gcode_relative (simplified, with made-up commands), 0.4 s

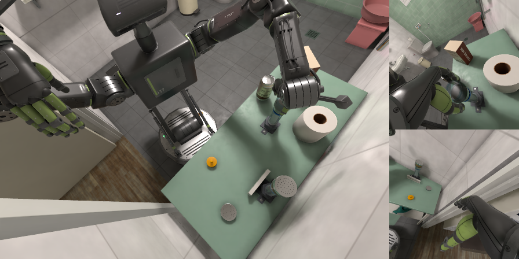R 277 -257 450, 0 0 -100, 100 0 0, 96, tips 15 -12 123, 21 106 124, 4 106 125, -13 107 122, -28 104 102. L 465 282 190, 0 0 -100, 63 -78 0, 64, tips 15 -7 125, 24 -86 126, 6 -86 125, -10 -41 66, -22 -39 59. Camera 615 -92 743, -40 10 -91, 52 84 -14

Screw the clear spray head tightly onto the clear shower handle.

T2 G91 G1 X0.0 Y0.0 Z0.0 A0.0 B0.0 C-0.2 S54.8
T2 M100 (thumb) -0.1 -3.9 0.0
T2 M100 (index) 0.0 5.7 0.1
T2 M100 (middle) 0.1 5.8 0.0
